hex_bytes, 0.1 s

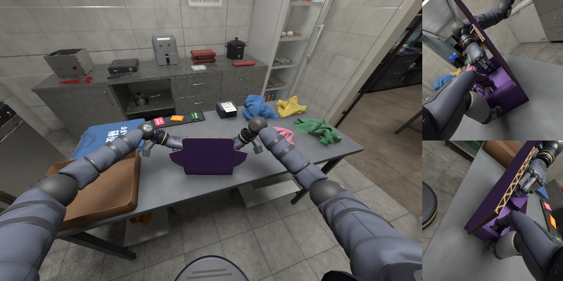R 95 548 427, 7 100 2, -100 7 -1, 5, tips 16 37 123, 23 57 125, 6 57 123, -10 43 54, -22 42 50. L -105 528 428, 31 95 1, -95 31 0, 38, tips 15 -23 123, 24 -75 125, 6 -75 124, -10 -40 63, -21 -39 57. Base. Camera 1419, 0 70 72, 100 0 0

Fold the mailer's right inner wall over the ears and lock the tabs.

800800800800800800FFF8008008008008008008008008008008008008008008007F680A80979D7FE802AB18008008007F480C803800800800800800800800800800800800800
